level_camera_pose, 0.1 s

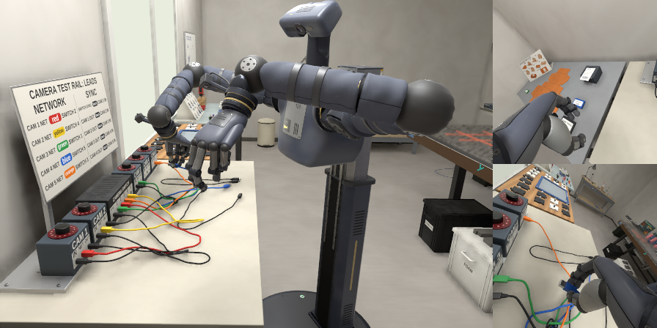R -252 407 1244, -6 100 4, 46 -1 89, 10, tips 15 36 124, 24 60 125, 6 61 125, -10 43 56, -22 42 51. L -70 244 651, -7 100 4, 56 0 83, 33, tips 15 -22 124, 23 -71 125, 6 -71 125, -10 -40 66, -21 -39 59. Base. Camera 544, 0 31 95, 100 -1 0
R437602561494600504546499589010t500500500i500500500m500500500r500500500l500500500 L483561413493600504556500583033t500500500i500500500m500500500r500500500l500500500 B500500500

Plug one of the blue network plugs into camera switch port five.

R431606554493600501524500597000t501516495i499494498m500493497 Lt500500501i500501500l500500499
